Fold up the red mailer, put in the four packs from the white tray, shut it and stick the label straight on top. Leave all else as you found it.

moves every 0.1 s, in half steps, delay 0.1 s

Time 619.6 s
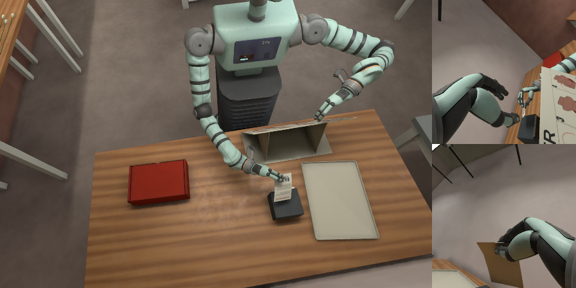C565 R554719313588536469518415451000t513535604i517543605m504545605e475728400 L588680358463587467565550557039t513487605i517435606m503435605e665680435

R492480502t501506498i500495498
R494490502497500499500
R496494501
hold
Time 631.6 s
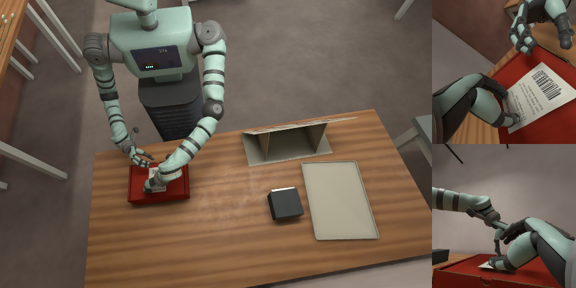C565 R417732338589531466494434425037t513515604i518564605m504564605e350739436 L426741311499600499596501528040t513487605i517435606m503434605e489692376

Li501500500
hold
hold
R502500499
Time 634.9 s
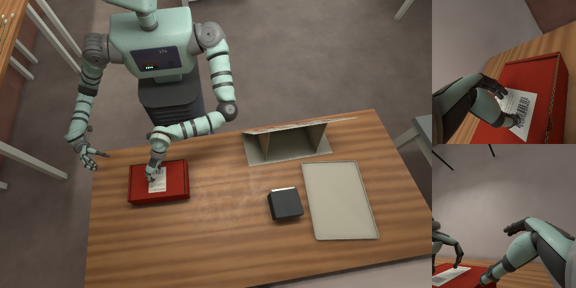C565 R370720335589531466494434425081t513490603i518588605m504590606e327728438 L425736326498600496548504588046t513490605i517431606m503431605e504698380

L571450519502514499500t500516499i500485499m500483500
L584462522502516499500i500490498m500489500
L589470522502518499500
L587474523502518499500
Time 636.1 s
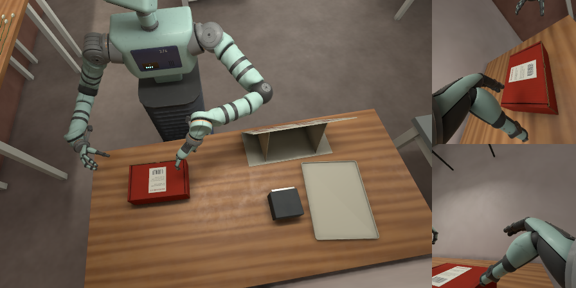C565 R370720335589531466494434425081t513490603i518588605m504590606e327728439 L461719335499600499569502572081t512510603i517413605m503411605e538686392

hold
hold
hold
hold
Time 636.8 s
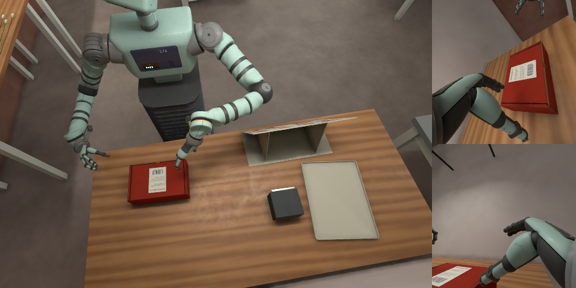C565 R370720335589531466494434425081t513490603i518588605m504590606e327728439 L461719335499600499569502573081t512510603i517413605m503411605e538686392

hold
hold
hold
hold
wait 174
done
